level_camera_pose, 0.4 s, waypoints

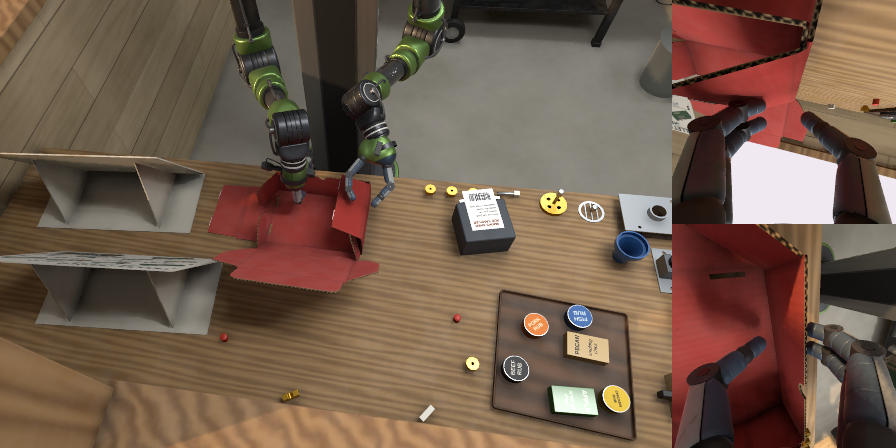R -129 1008 720, 6 93 36, 15 -37 92, 41, tips 0 -28 144, 12 31 145, -12 30 146. L 26 941 625, -30 49 -82, 95 14 -26, 38, tips 0 27 146, 12 -28 146, -12 -27 147. Base. Camera 1057, -4 86 51, 100 4 0
R468752430506593536515463592041t500500500i500500500m500500500 L507735406470549418595514474038t500500500i500500500m500500500 B500500500

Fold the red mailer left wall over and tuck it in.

R466739429514593534525463590050t500494502i500503501m500503501 L507735406471549418596514474038i500499501
